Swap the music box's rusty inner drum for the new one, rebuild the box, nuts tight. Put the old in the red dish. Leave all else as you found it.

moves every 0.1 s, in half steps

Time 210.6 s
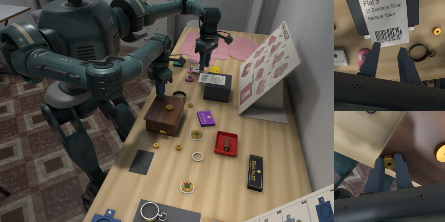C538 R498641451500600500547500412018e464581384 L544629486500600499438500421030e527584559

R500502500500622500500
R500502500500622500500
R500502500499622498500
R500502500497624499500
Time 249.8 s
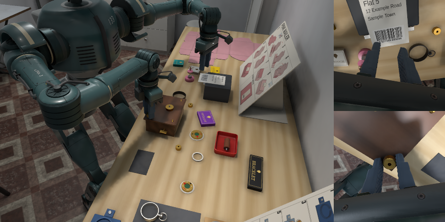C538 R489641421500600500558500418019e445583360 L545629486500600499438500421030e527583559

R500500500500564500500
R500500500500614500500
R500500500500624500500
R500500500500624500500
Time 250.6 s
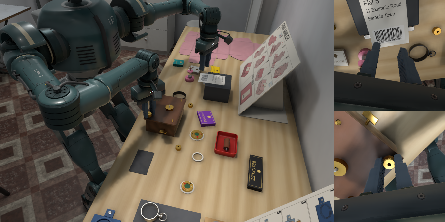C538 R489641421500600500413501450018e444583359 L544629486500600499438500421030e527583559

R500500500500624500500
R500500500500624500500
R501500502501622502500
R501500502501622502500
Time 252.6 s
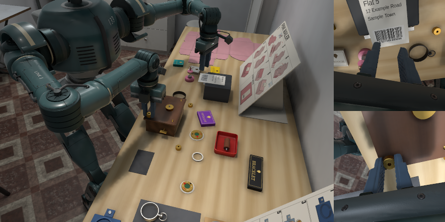C538 R489641421500600501595500468018e444585359 L545629486500600499438500421030e527584559

hold
R500500500500450500510
R500500500500402500509
R500500500500378500500
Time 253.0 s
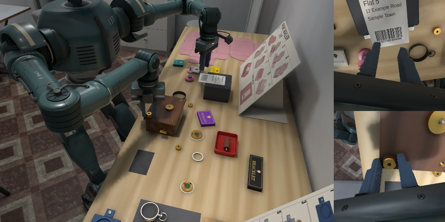C538 R489641421500600501599500512027e444585359 L545629486500600499438500421030e527584559

R500500500500376500500
R500500500500376500500e499488498
R500500500500376500500
R500500500500376500500
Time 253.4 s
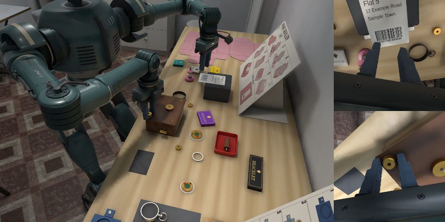C538 R489641421500600500553500585027e444584360 L545629486500600499438500421030e527584559

R500500500500376500500
R500500500500376500500
R500500500502376499500
R500500500502378499500
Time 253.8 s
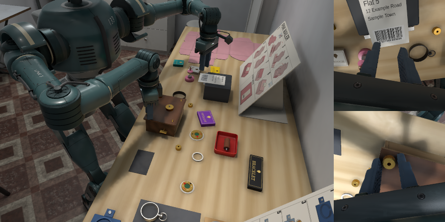C538 R489641421500600500479500598027e445584360 L545629486500600499438500421030e527584559

R500500500502378499500
R500500500499376498500
R500500500499376498500
R500500500500376500500
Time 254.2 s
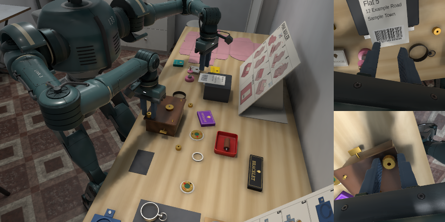C538 R489641421500600500407500536027e444584360 L545629486500600499438500421030e527584559

R500500500500376500500
R500500500500376500500
R500500500500376500500
R500500500500376500500e499494498
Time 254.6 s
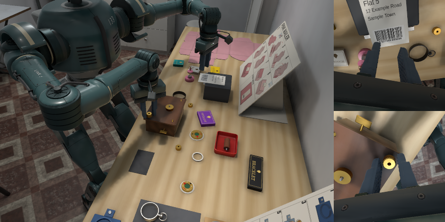C538 R489641421500600500413500450027e444584360 L545629486500600499438500421030e527584559

R500500500500376500500
R500500500500378500500
R500500500500378500500
R500500500500376500500
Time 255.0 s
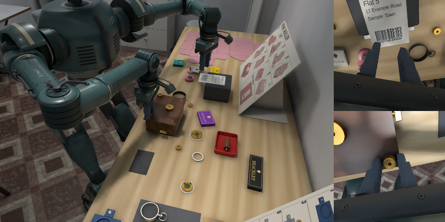C538 R489641421500600500484500401027e444583360 L545629486500600499438500421030e527583559

R500500500500376500500
R500500500500376500500
R500500500500392500482
R500500500500474500500
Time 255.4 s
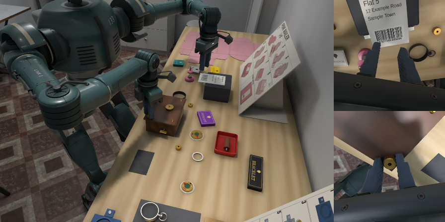C538 R489641421500600500558500419019e444583360 L545629486500600499438500421030e527583559

R500500500500566500500
R500500500501614502500e502496499
R500500500501622502500
R500500500500624500500
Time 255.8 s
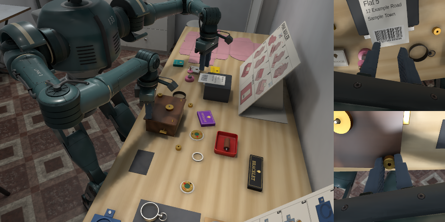C538 R489641421500600501484501401018e444583360 L545629486500600499438500421030e527583559

R500500500500624500500
R500500500500624500500
R500500500500624500500
R500500500500624500500
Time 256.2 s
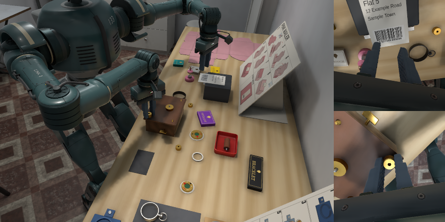C538 R489641421500600501413501450018e444583359 L544629486500600500438500421030e527583559

R500500500500624500500
R500500500501624502500
R500500500501624502500e503496501
R500500500501624502500
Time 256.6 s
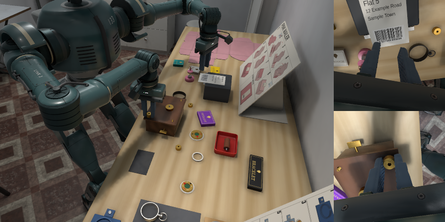C538 R489641421500600501407500536018e444584359 L544629486500600499438500421030e527583559

R501500502498624501500
R500500500498624501500
R500500500500622500500
R500500500500624500500
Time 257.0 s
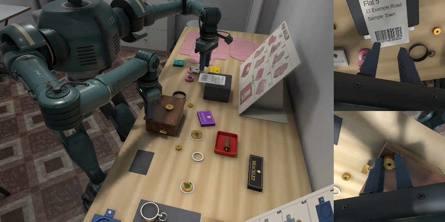C538 R489641421500600500468500595018e444584359 L545629486500600499438500421030e527584559

R500500500500624500500
R502500499500624500500
R502500499500624500500
R502500499500624500500
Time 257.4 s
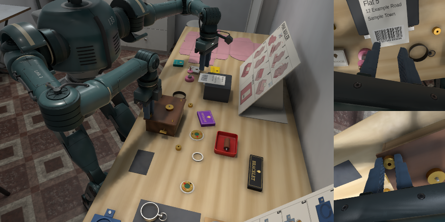C538 R489641421500600500554500584018e444585360 L544629486500600499438500421030e527584559

R502500499500624500500
R500500500500624500500
R500500500500624500500e500496500
R500500500500622500500
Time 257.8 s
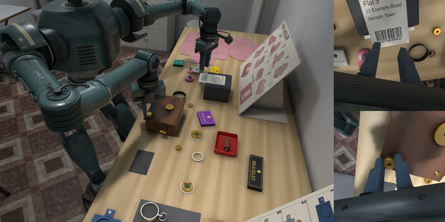C538 R489641421500600500599500512018e444585360 L545629486500600499438500421030e527583559

R500500500500616500500
R500500500500574500500
R500500500500530500500
hold
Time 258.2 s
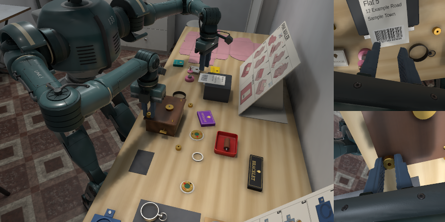C538 R489641421500600500595500468018e444585360 L545629486500600500438500421030e527583559

hold
R500500500500450500510
R500500500500400500509
R500500500500378500500
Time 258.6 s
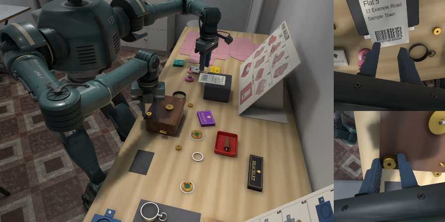C538 R489641421500600500599500512028e444585360 L545629486500600499438500421030e527583559

R500500500500378500500
R500500500500376500500
R500500500500376500500
R500500500500376500500
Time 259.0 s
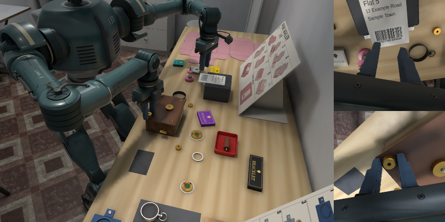C538 R489641421500600500554500584027e444585360 L545629486500600499438500421030e527583559

R500500500500376500500
R500500500500376500500
R500500500500376500500
R500500500500376500500
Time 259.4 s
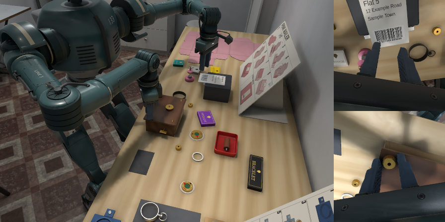C538 R489641421500600500468500595027e445584360 L545629486500600499438500421030e527583559

R500500500502376499500
R500500500502378499500
R500500500500378500500e499492498
R500500500500376500500
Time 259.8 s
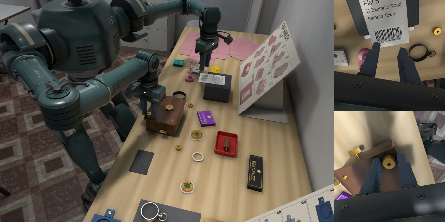C538 R489641421500600500407500536027e444584360 L544629486500600499438500421030e527583559

R500500500500376500500
R500500500500376500500
R500500500500376500500
R500500500500376500500
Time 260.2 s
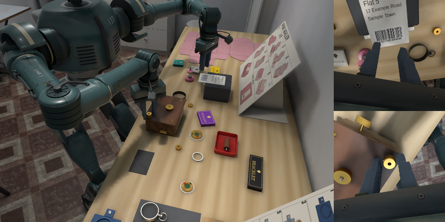C538 R489641421500600500413500450027e445583360 L545629486500600499438500421030e527583559

R500500500500376500500
R500500500500376500500
R500500500500376500500
R500500500500378500500
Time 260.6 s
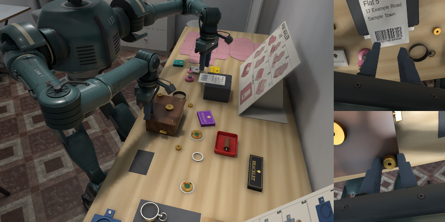C538 R489641421500600500484500401027e445583360 L545629486500600499438500421030e527583559

R500500500500378500500
R500500500500376500500
R500500500500392500482e497492497
R500500500500474500500
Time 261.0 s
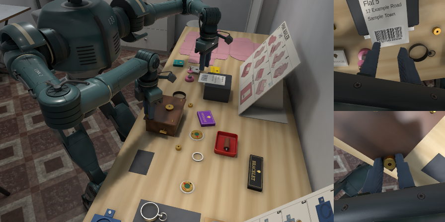C538 R489641421500600500558500418018e445583360 L545629486500600499438500421030e527583559

R500500500500564500500
R500500500500614500500
R500500500500624500500
R500500500500624500500
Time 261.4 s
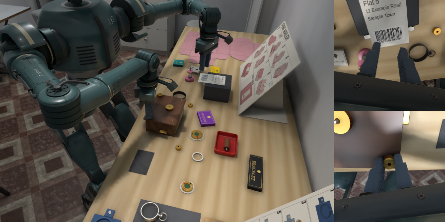C538 R489641421500600500484500401018e445583360 L545629486500600499438500421030e527583559

R500500500500624500500
R500500500500624500500
R500500500500624500500
R500500500500624500500
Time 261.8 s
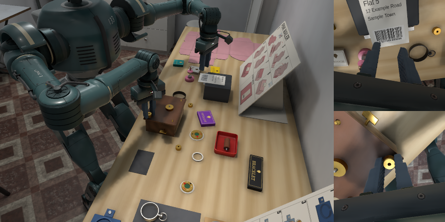C538 R489641421500600500419500441018e444584360 L545629486500600499438500421030e527583559

R500500500500624500500e499496498
R500500500500624500500
R500500500500624500500
R500500500500622500500
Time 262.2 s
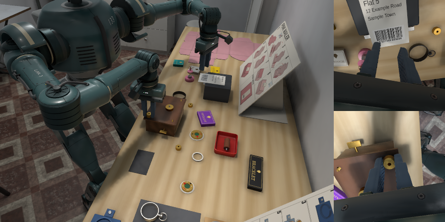C538 R489641421500600500407500536018e444583360 L545629486500600499438500421030e527583559

R500500500500622500500
R500500500500624500500
R500500500500624500500
R500500500500624500500
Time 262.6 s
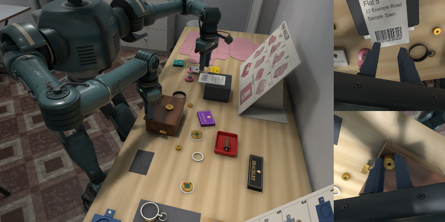C538 R489641421500600500468500595018e444584359 L545629486500600499438500421030e527583559

R500500500501624502500
R500500500501624502500
R500500500500624500500e500498500
R500500500500624500500
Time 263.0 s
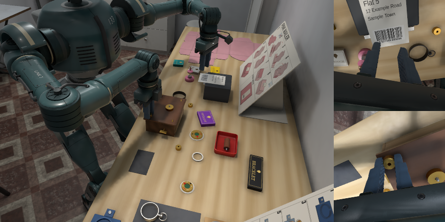C538 R489641421500600500553499585018e444585359 L545629486500600499438500421030e527583559

R500500500500624500500
R500500500500624500500
R500500500500624500500
R500500500500624500500
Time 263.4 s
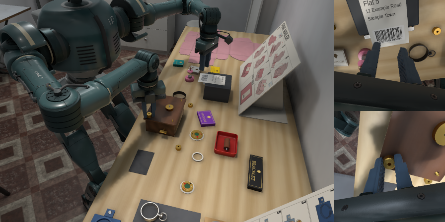C538 R489641421501600500599499512018e444585359 L545629486500600499438500421030e527583559

R500500500501616502500e503496503
R500500500501574502500
hold
R500500500500506500500
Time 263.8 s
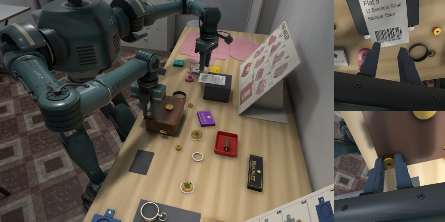C538 R489641421500600501595500469018e444585359 L545629486500600499438500421030e527584559

hold
hold
R500500500500450500510
R500500500500402500509
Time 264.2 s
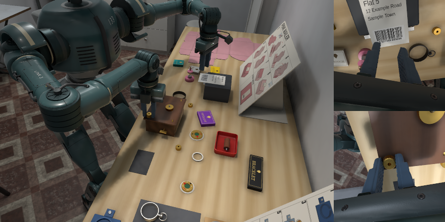C538 R489641421500600501600500490025e444585359 L545629486500600499438500421030e527584559

R500500500500380500500
R500500500500380500500
R500500500500378500500
R500500500500378500500
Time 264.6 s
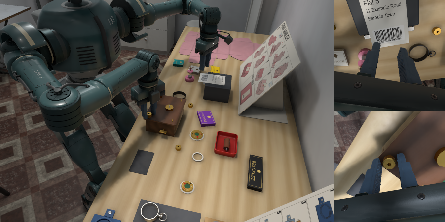C538 R489641421500600500572500569027e444585360 L545629486500600499438500421030e527584559

R500500500500378500500
R500500500500380500500
R500500500502380499500
R500500500502378499500
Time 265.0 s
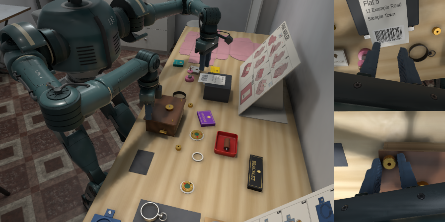C538 R489641421500600501494499600027e445585360 L545629486500600499438500421030e527584559

R500500500502378499500
R500500500499378498500e500492500
R500500500499380498500
R500500500500378500500
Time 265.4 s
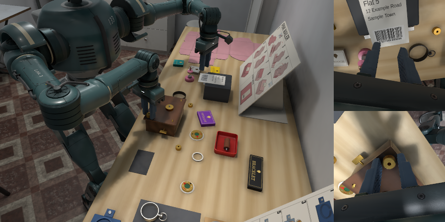C538 R489641421500600500420500560027e444584360 L545629486500600499438500421030e527583559

R500500500500378500500
R500500500500380500500
R500500500500380500500
R500500500500378500500
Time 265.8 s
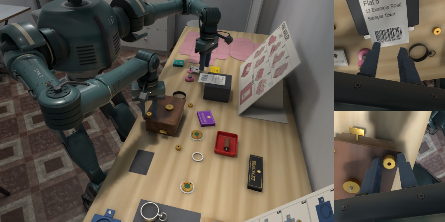C538 R489641421500600500403500477027e445584360 L544629486500600499438500421030e527583559

R500500500500378500500
R500500500500380500500
R500500500500380500500
R500500500500386500473
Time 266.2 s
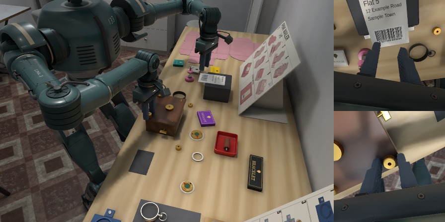C538 R489641421500600500454500411025e444584360 L545629486500600499438500421030e527583559

R500500500500426500500
R500500500500470500500
R502500499
hold
hold
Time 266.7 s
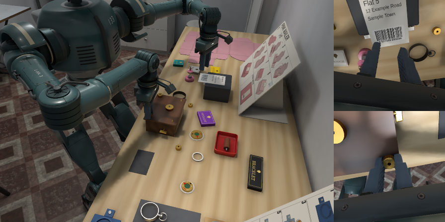C538 R489641421500600500476500403018e444584360 L544629486500600499438500421030e527583559

R502500499500540500500
R502500499500578500500e502496499
R502500499500594500500
R502500499500596500500
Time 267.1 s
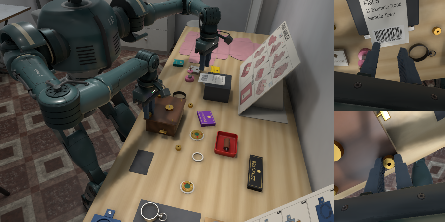C538 R489641421500600500438500422018e444583360 L544629486500600499438500421030e527583559

R502500499500598500500
R502500499500596500500
R502500499500596500500
R502500499500596500500
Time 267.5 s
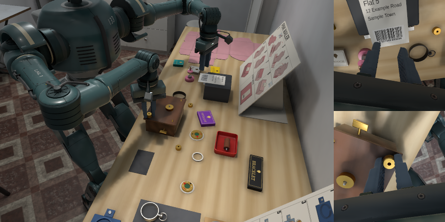C538 R489641421500600500402500479018e444584360 L544629486500600499438500421030e527583559

R500500500500596500500
R500500500500596500500
R500500500500596500500
R500500500500596500500e499492498
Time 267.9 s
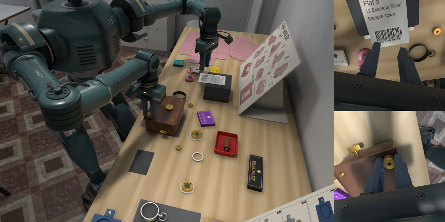C538 R489641421500600500408500538018e444584360 L545629486500600499438500421030e527583559

R500500500500596500500
R500500500500594500500
R500500500500594500500
R500500500500594500500
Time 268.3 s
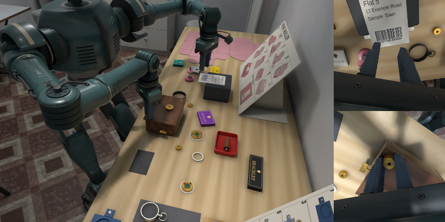C538 R489642421500600500460500592018e444583360 L545629486500600499438500421030e527583559

R500500500500596500500
R500500500500596500500
R500500500500596500500
R500500500500594500500
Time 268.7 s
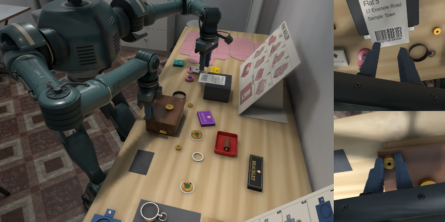C538 R489642421500600500527500596018e444584360 L545629486500600499438500421030e527583559

R500500500500594500500
R500500500500592500500
R500500500500466500500
hold
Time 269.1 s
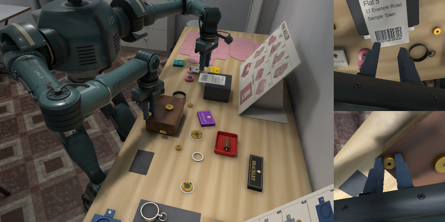C538 R489642421500600500561500579018e444585360 L545629486500600499438500421030e527583559

hold
hold
hold
R500500500500528500500
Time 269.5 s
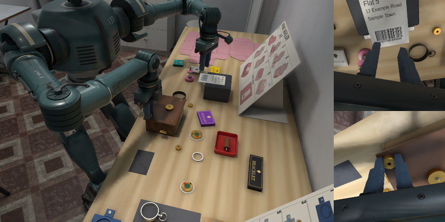C538 R489642421500600500544500590018e444585360 L545629486500600499438500421030e527583559

R500500500500552500500
R500500500500544500500
hold
hold
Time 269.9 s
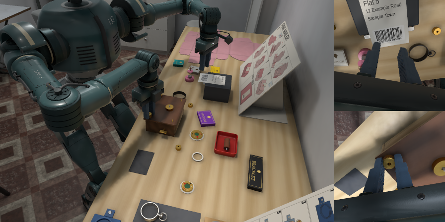C538 R489642421500600500565500576018e444585360 L545629486500600499438500421030e527583559

hold
R500500500500504500510
hold
hold
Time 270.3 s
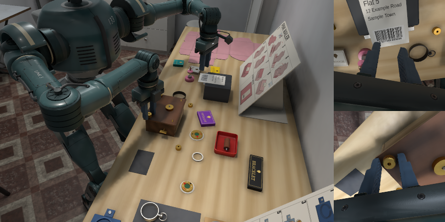C538 R489642421500600500566500575028e444585360 L545629486500600499438500421030e527583559

hold
R500492500 L497500490500498500500
R500480500 L491502473500494500500
R496466495500492500500 L483502447500488500500
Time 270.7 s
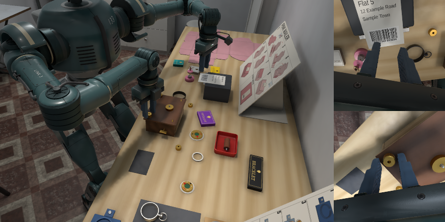C538 R489639421500600500566500575028e444584360 L543629482500600499441500419030e528584557

R487454485500478500503 L472502421500482500500
R471456467501464502500 L466502400500480500500
R451472446500454500500 L463504392500482500500
R438488432500448500500 L463504392500482500500
